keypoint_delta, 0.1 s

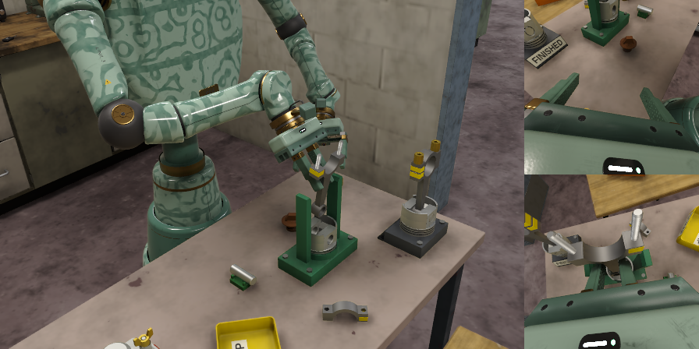R 97 561 895, 47 77 -44, -68 0 -73, 24. L 117 680 1165, -12 57 -81, -94 20 28, 110. Base. Camera 1555, -2 52 86, 100 4 0

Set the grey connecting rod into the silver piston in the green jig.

R503504495498499496505499504 L500500500499500501499499501 B500500500
